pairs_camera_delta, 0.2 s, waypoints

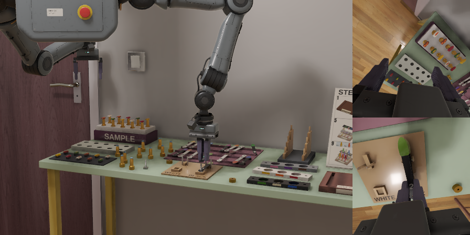R 98 140 2036, 0 98 19, 93 7 -35, 12. L -384 -179 2493, 0 98 19, 99 -2 12, 94. Base. Camera 582, 0 -98 -19

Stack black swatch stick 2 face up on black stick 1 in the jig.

R: position x=+0 y=+2 z=-2 rotation rx=+0.1 ry=+1.5 rz=+0.3 grip=-4 | L: position x=+0 y=+0 z=+0 | base forward=+0 left=+0 turn_left=+0.0
